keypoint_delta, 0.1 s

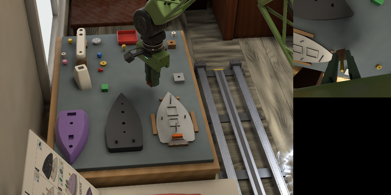R 14 989 1226, 0 100 0, -62 0 78, 22. Base. Camera 1054, 0 65 76, 100 0 0

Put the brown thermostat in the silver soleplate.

R511497478497500511501500490 B500500500
